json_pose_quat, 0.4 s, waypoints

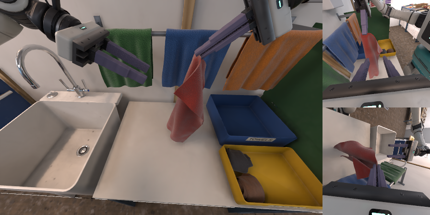R 468 -109 1253, 13 73 -67, 11 66 74, 3. L 431 51 1215, -2 -85 -53, -100 3 -1, 52. Base. Head 0 45. Camera 151 0 1358, 71 0 -71, 0 -100 0
{"right": {"position": [0.468, -0.109, 1.253], "rotation": [0.035, 0.077, 0.910, 0.406], "gripper": 0.003}, "left": {"position": [0.431, 0.051, 1.215], "rotation": [0.346, 0.605, -0.630, 0.342], "gripper": 0.052}, "base": [0.000, 0.000, 0.000], "head": [0.000, 0.787]}

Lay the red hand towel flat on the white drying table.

{"right": {"position": [0.467, -0.106, 1.253], "rotation": [0.023, 0.039, 0.912, 0.408], "gripper": 0.000}, "left": {"position": [0.427, 0.045, 1.224], "rotation": [0.353, 0.601, -0.634, 0.334]}, "head": [0.002, 0.787]}
